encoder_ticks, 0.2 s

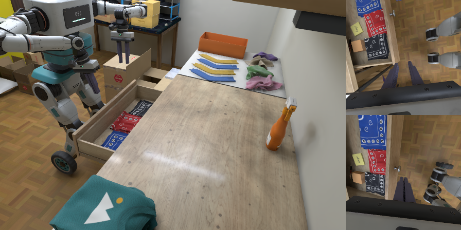R joints 96 65 -106 135 -107 69 -19, 377 -210 858, 22 12 -97, -97 -2 -23, 2. L joints 89 34 -83 121 86 -87 -2, 382 62 927, 11 -15 -98, -99 -2 -11, 34. Torso joints 327. Base. Camera 1062 -1040 1466, -24 78 -58, 93 35 9
3135,2784,839,3579,835,2837,1832,2,3060,2431,1103,3423,3031,1056,2022,34,327,0,0,2048

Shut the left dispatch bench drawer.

3069,2761,807,3561,719,2806,1872,0,3060,2431,1103,3424,3031,1056,2023,34,327,0,0,2048
